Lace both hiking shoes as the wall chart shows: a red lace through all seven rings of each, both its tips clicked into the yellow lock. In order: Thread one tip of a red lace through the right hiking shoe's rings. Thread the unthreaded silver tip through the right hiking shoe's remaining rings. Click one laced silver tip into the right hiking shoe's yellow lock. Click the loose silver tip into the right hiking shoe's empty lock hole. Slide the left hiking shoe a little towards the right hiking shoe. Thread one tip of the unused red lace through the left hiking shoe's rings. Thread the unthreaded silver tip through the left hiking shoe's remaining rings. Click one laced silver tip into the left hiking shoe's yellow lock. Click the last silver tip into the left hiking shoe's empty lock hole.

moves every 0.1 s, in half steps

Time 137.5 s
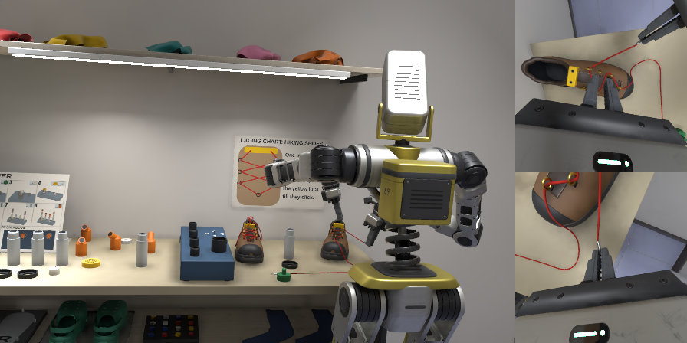C508 R612622684483595526576496564004e686596651 L588603710535594496480503402013e521556658

R500540446481532492500 L493490488492502486500
R502548458482532494500 L495492491494502489500
R502560470481532495500 L499496498496500495500
R502558483485524497500
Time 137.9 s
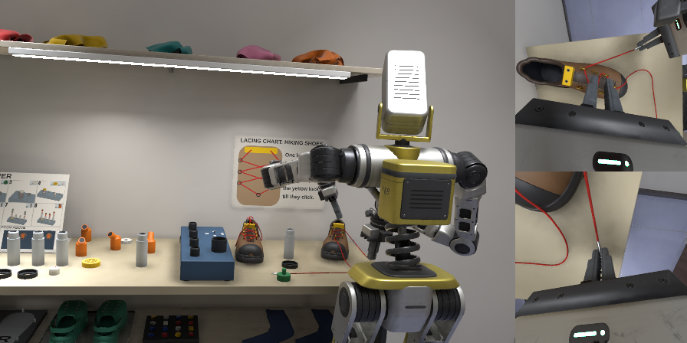C508 R612633674493599515590499544004e681601644 L587601708541591492480500402013e519557657

R501542494
R502524499500502500500
hold
R500502500500500500516
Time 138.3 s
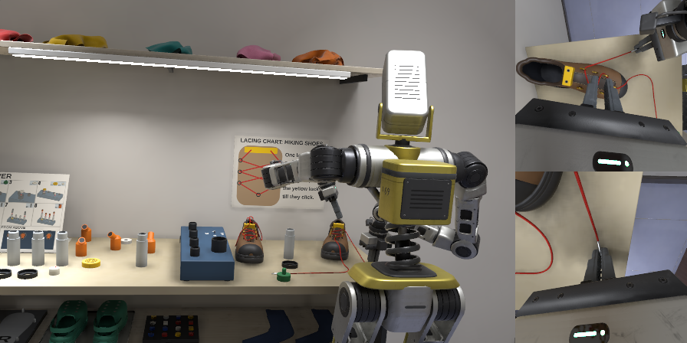C508 R613639673495599513592500539004e681603642 L587601708541591491480500402013e519557657

hold
hold
hold
hold
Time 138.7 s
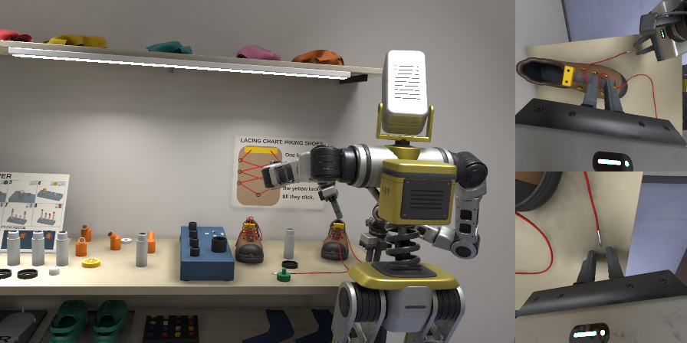C508 R613639673495599513592500539020e681603642 L587601708541591491480500402013e519557657

hold
hold
hold
hold
